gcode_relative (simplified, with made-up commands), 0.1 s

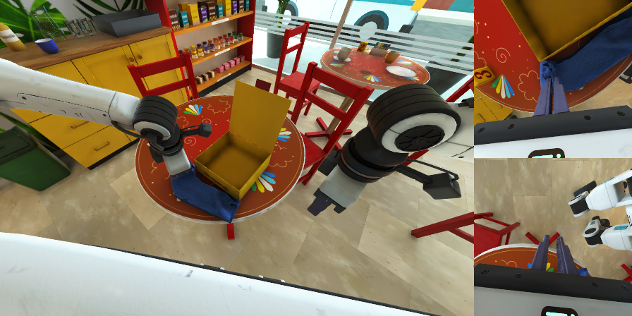R 322 -155 879, 0 0 -100, -79 61 0, 17. L 402 236 832, 22 19 -96, -75 -59 -29, 4. Base. Head 9 52. Camera 144 12 1253, 61 10 -78, 16 -99 0

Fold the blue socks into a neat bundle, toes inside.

T2 G91 G1 X-5.8 Y-5.8 Z-10.8 A1.2 B-1.1 C1.4 S1.0
